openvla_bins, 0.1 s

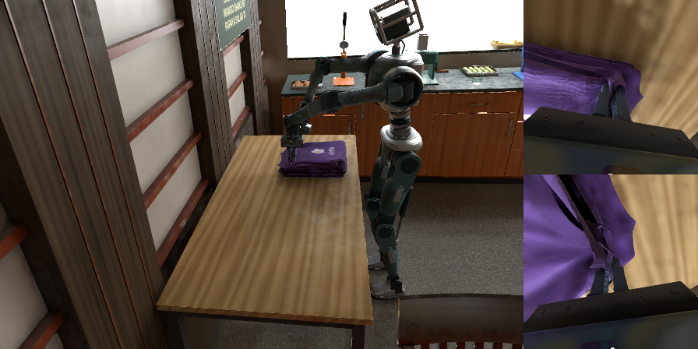R 195 -179 2297, -19 85 49, -90 -35 26, 9. L 160 -81 2119, 6 89 46, -99 -2 17, 8. Base. Camera 1811, -7 -88 -46

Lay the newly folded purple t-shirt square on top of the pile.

127 128 128 128 130 129 15 127 128 129 129 125 131 10 128 128 128
